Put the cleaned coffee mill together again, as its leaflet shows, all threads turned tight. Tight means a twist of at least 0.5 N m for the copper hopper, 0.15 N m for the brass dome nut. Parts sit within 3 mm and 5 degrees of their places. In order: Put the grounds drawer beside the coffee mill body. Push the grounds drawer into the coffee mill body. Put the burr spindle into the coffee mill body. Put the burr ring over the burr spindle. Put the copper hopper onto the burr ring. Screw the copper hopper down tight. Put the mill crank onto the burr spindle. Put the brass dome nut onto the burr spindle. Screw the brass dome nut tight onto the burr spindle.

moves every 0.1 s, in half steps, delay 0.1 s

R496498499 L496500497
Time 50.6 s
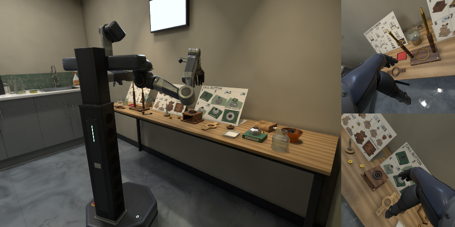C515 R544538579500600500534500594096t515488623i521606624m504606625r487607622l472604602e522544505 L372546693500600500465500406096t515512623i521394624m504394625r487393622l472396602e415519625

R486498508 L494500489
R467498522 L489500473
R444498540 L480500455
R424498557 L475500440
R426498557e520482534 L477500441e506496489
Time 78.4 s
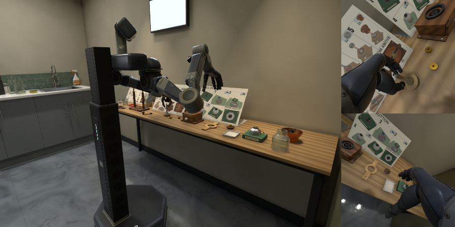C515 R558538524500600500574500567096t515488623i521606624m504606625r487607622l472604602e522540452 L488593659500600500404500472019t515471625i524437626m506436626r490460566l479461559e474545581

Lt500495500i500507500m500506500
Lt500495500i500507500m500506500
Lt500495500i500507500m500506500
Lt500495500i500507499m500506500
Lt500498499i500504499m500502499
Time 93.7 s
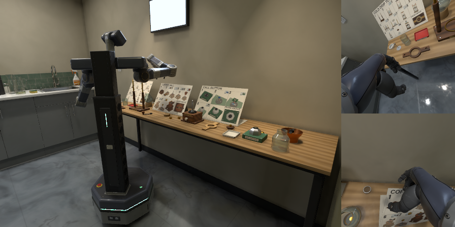C515 R471536742490597524593500538045t515506624i515588625m506544574r490541566l479539559e500515666 L317564714500600500465500406041t514482624i524425625m506425625r490460566l478461559e296579655

hold
hold
hold
R495502517500496500500
R488506542498492500500
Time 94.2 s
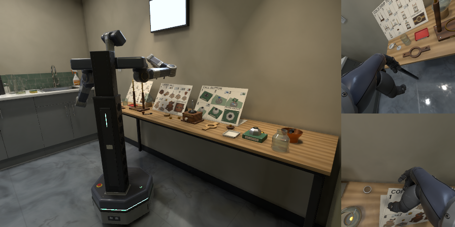C515 R470537744490597524592500539045t515506624i515588625m506544574r490541566l479539559e500515667 L317563714500600500465500406041t514482624i524425625m506425625r490460566l478461559e296579655

R481514566496488497500
R477520581496484497500
R475530581498486498500e455506544
R476544575500488498500e456510540
R478560563502490500500e463526532
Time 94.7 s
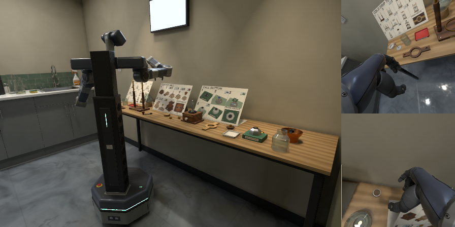C515 R464544765489598519587500550045t515506624i515588625m506544574r490541566l479539559e489517678 L317564714500600500465500406041t514482624i524425625m506425625r490460566l478461559e296579655

R478570551e469534525
R483568534504498501500
R488562520506500501500
R492562513
R494566511506504503500
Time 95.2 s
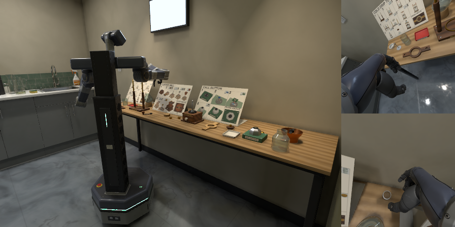C515 R460562774487597521585500552045t515506624i515588625m506544574r490541566l479539559e483526682 L317564714500600500465500406041t514482624i524425625m506425625r490460566l478461559e296579655

R500578510506508503500e491538502
R506588509507514503500e489542502
R515590509509520504500e488546500
R525590507509524504500e486544499
R534586502509528504500
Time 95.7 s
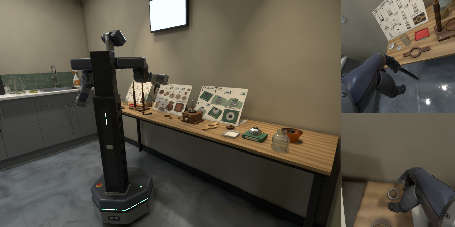C515 R462586778488595529592500539045t515506624i515588625m506544574r490541566l479539559e481537682 L317564714500600500465500406041t514482624i524425625m506425625r490460566l478461559e296579655

R539578499509530504500
R533560498508526501500
R523540498506518501500
R511520498502510500500
hold
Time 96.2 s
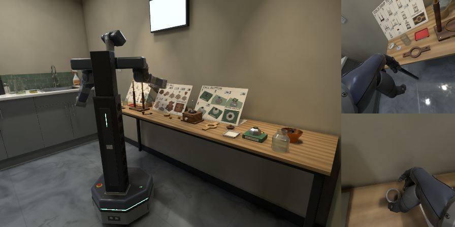C515 R470601778492593537598500520045t515506624i515588625m506544574r490541566l479539559e477545681 L317564714500600500465500406041t514482624i524425625m506425625r490460566l478461559e296579655

hold
hold
hold
R502518498500494500500
R502540498500490500500
R503548496e495516495
